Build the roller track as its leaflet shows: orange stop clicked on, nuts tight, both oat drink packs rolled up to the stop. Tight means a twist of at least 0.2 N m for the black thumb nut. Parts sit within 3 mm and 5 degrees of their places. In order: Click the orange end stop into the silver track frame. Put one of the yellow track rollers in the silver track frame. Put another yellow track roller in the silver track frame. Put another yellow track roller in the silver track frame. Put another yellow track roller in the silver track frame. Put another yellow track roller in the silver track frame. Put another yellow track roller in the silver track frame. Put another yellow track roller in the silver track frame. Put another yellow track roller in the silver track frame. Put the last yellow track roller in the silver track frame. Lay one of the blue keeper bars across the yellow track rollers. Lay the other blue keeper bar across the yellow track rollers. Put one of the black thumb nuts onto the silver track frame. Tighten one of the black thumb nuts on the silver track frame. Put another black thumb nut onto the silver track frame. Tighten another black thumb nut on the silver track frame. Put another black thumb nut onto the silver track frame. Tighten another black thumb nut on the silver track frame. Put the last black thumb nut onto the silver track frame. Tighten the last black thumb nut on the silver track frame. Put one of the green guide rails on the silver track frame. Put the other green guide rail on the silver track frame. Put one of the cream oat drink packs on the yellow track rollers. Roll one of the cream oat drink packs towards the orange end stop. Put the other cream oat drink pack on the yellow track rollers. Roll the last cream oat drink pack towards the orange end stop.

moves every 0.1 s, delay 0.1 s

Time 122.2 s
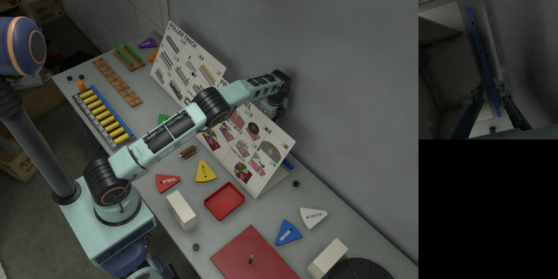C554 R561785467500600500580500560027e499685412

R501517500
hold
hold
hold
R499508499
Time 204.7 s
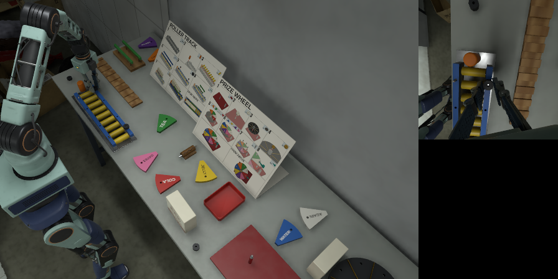C554 R364786537499600500570500572025e366653475

R500501501500560500500
R501501501500558500500
R501501501500559500500
R501501501500560500500
R501501501500560500500
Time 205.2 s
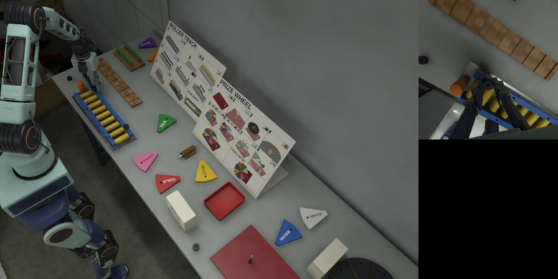C554 R364786537500600500595500468025e355652476

R501501501500558500500
R501501500500558500500
R501501500500560500500
R501501500500560500500
R501501500500560500500
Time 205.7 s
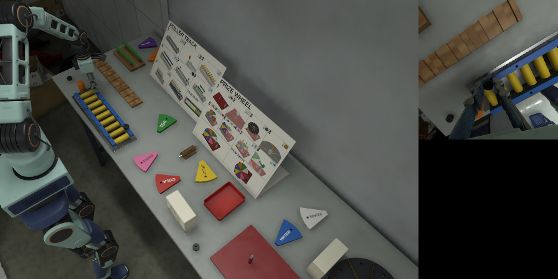C554 R364786537500600500514500401025e344654477

R501501500500559500500
R500501500500559500500
R500501500500558500500e476509502
R500501500500559500500
R500501500499560500500
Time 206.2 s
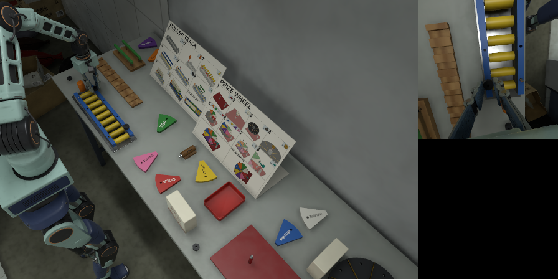C554 R364786537500600501417500444025e332658478

R500501500499559500500
R500501500499554500500
R500501500500534500500
R500501500500513500500
hold
